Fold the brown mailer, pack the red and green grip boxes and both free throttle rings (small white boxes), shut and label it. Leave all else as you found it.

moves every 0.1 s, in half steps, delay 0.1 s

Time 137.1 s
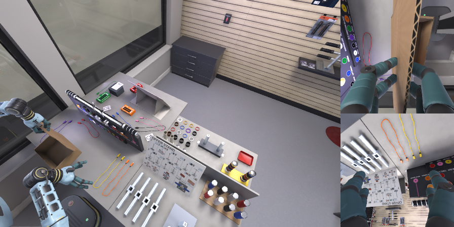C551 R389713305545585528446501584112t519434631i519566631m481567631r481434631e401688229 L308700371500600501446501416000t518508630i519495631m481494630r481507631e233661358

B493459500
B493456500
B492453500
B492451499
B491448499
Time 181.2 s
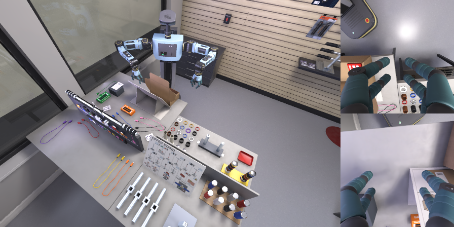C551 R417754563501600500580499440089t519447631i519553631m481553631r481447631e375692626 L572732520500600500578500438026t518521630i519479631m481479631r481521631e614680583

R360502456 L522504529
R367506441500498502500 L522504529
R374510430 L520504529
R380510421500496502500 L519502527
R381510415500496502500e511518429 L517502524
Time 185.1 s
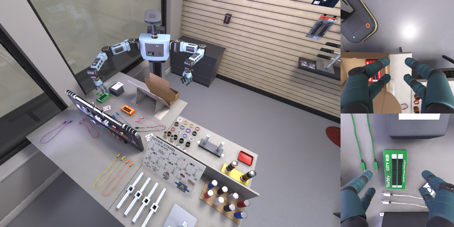C551 R331757526500600500585499447089t519447631i519553631m481553631r481447631e347696601 L549733532500600500580501441026t518521630i519479631m481479631r481521631e588682598

hold
hold
hold
hold
hold
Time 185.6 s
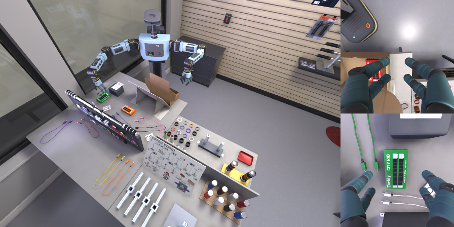C551 R330758526501600500585499447089t519447631i519553631m481553631r481447631e347696601 L548733532500600500580500441026t518521630i519479631m481479631r481521631e587682598

hold
R499534504t500501500m500499500r500501500
R499572506500502500500t500505501i500493501m500493501r500507501
R497604505500502502500t500503500i500496500m500497500r500503500
R497614505t500503500i500495500m500495500r500505500
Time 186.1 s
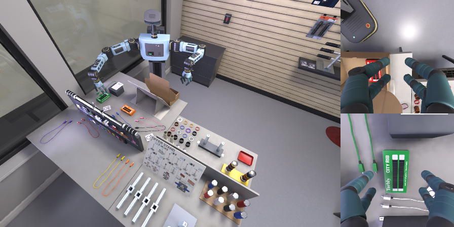C551 R330764526501600500585499447084t519450632i519550632m481550632r481450632e348697600 L548733532500600500580500441026t518521630i519479631m481479631r481521631e587682598

R499606506500502502500t500500499i500500499m500500499r500500499
R499586506t500503500i500495500m500494500r500505500
R501556504t500499500i500501500m500501500r500498500
Rt500499500i500502500m500502500r500498500
hold
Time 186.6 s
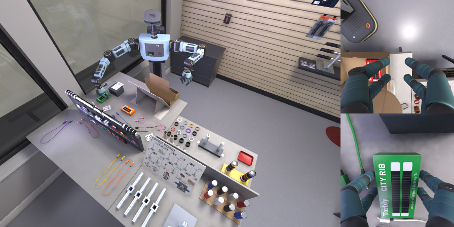C551 R330782527500600500584500446079t519452631i519547632m481547631r481453632e351705597 L548733532500600500580500441026t518521630i519479631m481479631r481521631e587682598

hold
hold
Rt500506500i500495500m500494500r500505500
Rt500512500i500489500m500488500r500511500
R502498502500498500500t500512500r500511500
Rt500512500i500489500m500489500r500511500
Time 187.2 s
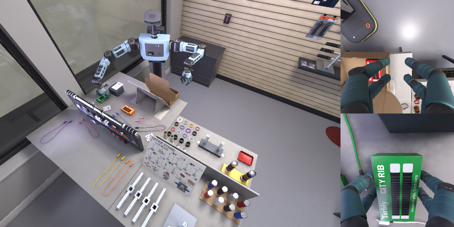C551 R330783527500600500584500446069t519458631i519543632m481542631r481457631e351705597 L548733532500600500580500441026t518521630i519479631m481479631r481521631e587682598

Rt500501500i500499500m500499500r500501500
Rt500504500i500492500m500492500r500506500
Rt500508499i500485499m500484499r500513499
R500494502t500512499i500481498m500481498r500517498
R500472502
R500442502i500483498
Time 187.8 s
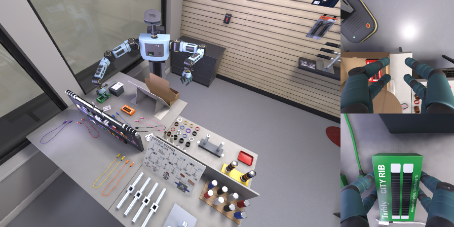C551 R330783527500600500584500446064t519460631i519541631m481540631r481460631e351705597 L548733532500600500580500441026t518521630i519479631m481479631r481521631e587682598

R502406502
R507380506
R527372516500502500500
R553380530e470452547
R584414547500504500500
